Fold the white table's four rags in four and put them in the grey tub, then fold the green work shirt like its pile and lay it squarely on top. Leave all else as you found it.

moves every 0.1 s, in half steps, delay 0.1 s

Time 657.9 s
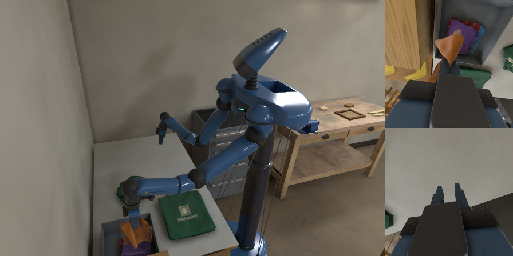C528 R446757661482598506486491599030e524737635 L441741450500600500467500595007e512695484

hold
hold
hold
hold
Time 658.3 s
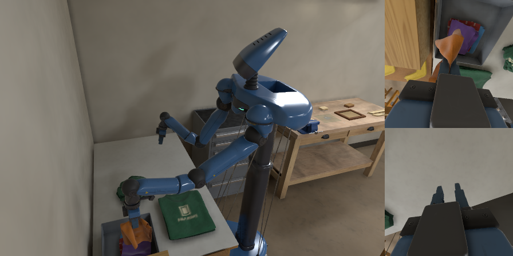C528 R446757661482598506486491599030e524737635 L441741450500600500467500595007e512695484

hold
hold
hold
hold
R500502500 L500502500
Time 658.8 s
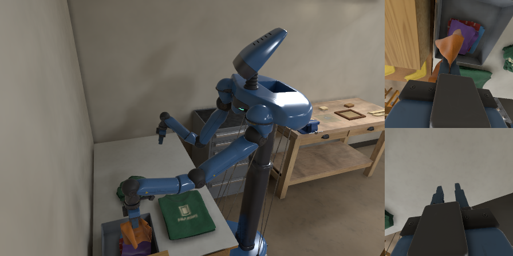C528 R446757661482598506486491599030e524737635 L441741450500600500467500595007e512695484

R500514500e500514500 L500514500e500514500
R500530500e500532500 L500530500e500532500
R500544500e501542498 L500542500e500544500
R500548500e503544500 L500548500e502544501
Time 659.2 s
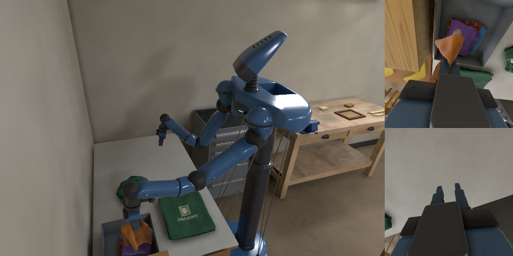C528 R446762661482598506486491599030e524740635 L441746450500600500467500595007e513699484

R500548500e504542498 L500548500e502544501
R502542501e501540498 L500542500e500540500
R503530500e497538500 L502530501e498538499
R503514500e496528502 L502514501e498526499
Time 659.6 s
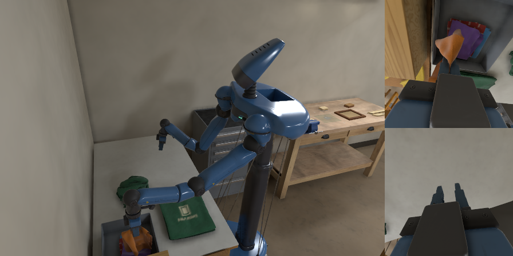C528 R446772661482598506486491599030e524750635 L441756450500600500467500595007e513708484

R500502500
hold
hold
hold
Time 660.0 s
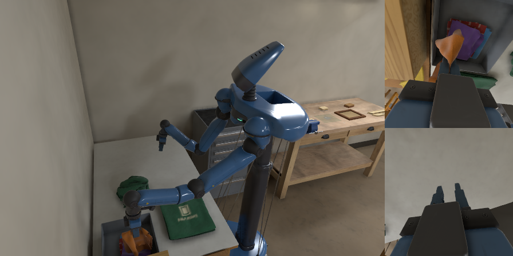C528 R446773661482598506486491599030e523753635 L441757450500600500467500595007e512712484

L501500498
hold
hold
L497516507
L493534515497502500500
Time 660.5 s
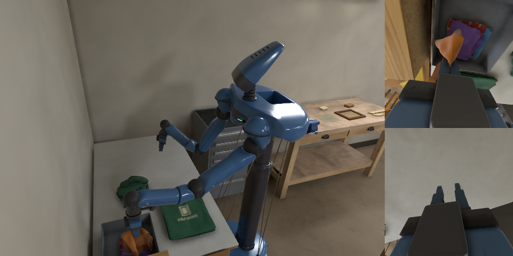C528 R446773661482598506486491599030e524753635 L441757450500600500467500595007e512712484

L491538521493502499500
L491532524488500498500
L490528528485500496500
L489526530484500495500
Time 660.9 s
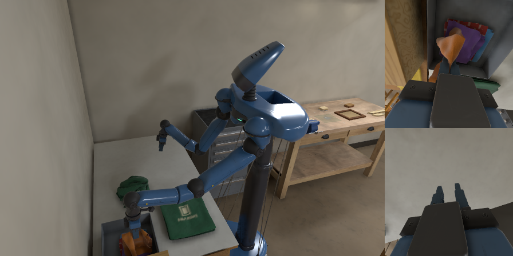C528 R446773661482598506486491599030e524753635 L440764454501600495468505595007e512714488

L492526529483500496500
L493528528483500496500
L493528528481500495500
L490526528481500495500
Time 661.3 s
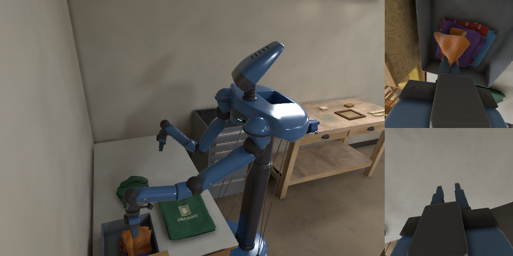C528 R446773661482598506486491599030e524753635 L437770461505598483469518593007e511716495

L492526529483500496500
L490524528481500498500
L491528527480500496500
L491526527478500495500
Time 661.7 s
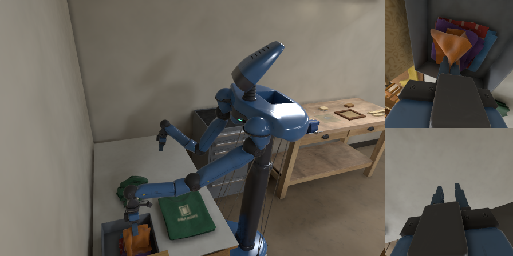C528 R446773661482598506486491599030e524753635 L435776467508595469470532590007e509716502

R500500500 L490526525476500501500
L488526524474500507500
L491528524475498508500
L490524522477498510500
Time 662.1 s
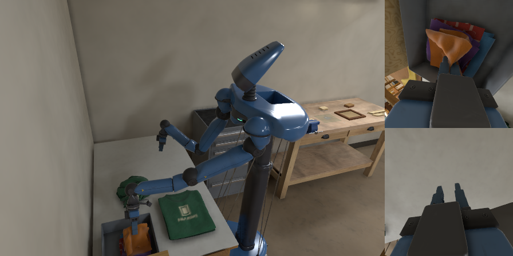C528 R446773661482598506486491599030e524753635 L433783472508588452469548582007e506713509

L493516515485498506500e482460519
Le488470506
hold
hold
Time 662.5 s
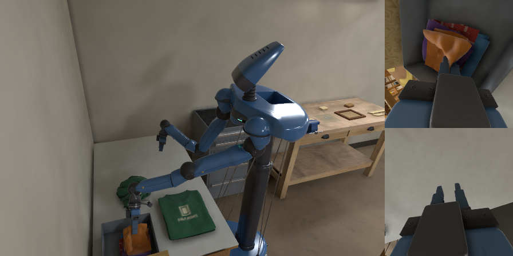C528 R446773661482598506486491599030e523753635 L432786476505582443466555576007e503707513

hold
hold
L500500500500500500519
hold
hold
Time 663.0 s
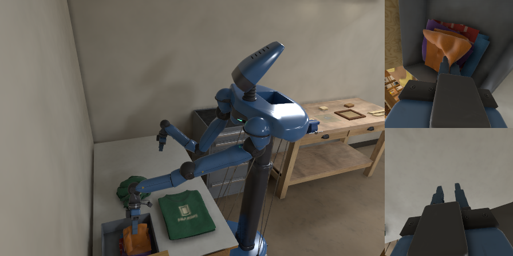C528 R446773661482598506486491599030e523753635 L432786475505582443466555576007e503707513

hold
hold
hold
hold
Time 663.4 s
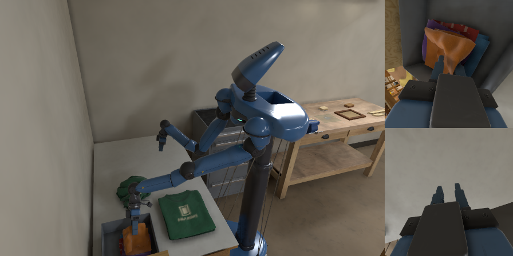C528 R446773661482598506486491599030e523753635 L432786475505582443466555576026e503707513

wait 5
L490496522499502507500
L483492543500502513500
L488488547502500507500
L489480540506500499500
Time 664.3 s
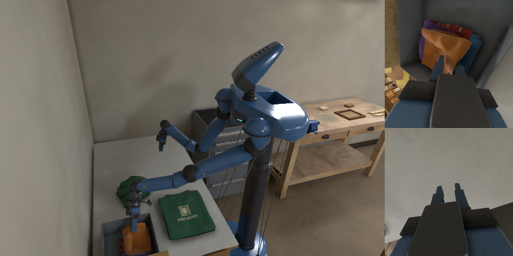C528 R446773661482598506486491599030e523753635 L430786480500582443464553577026e506715516

L494472533509502492500
L499464527513502490500
L502458517519502489500
L509458508522502489500
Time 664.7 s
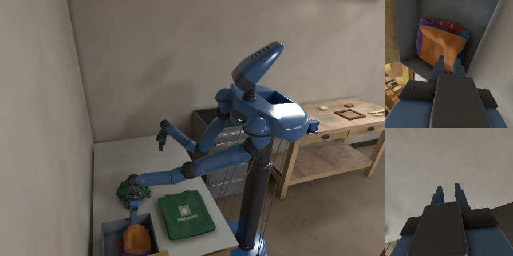C528 R446773661482598506486491599030e523753635 L428780488503586449467549580026e504711518

L514458496525500492500
L520462485525500495500
L520466478526500500500
L523472475526500503500
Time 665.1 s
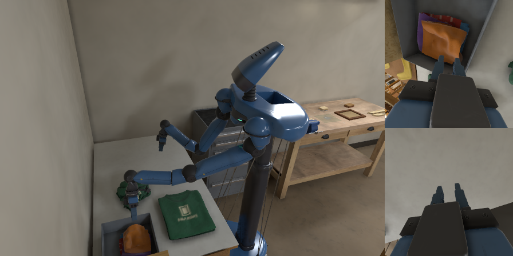C528 R446773661482598506486491599030e523753635 L430770487508593465470536588026e506714513

L523474472523500506500
L523478472522500505500
L524482470522500505500
L522484469522500505500
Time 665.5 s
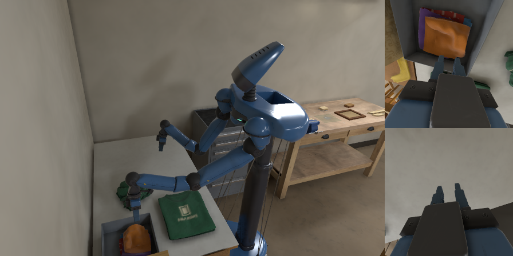C528 R446773661482598506486491599030e523753635 L435765482504598482469518594026e511720505

L525488466520500504500
L523490465519500505500
L516494477
L506498492
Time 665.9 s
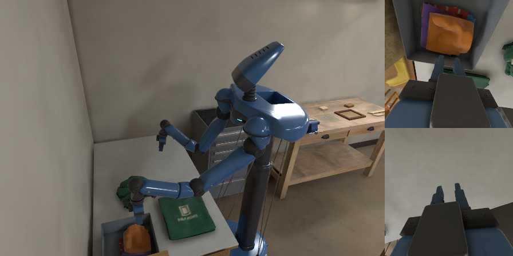C528 R446773661482598506486491599030e523753635 L440762474500600498469502595026e515723497

hold
L499500502500498500500
hold
hold
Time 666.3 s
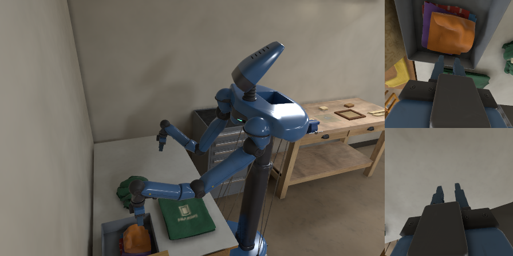C528 R446773661482598506486491599030e523753635 L441762473499600499469500595026e515724497

hold
hold
L500498500
hold
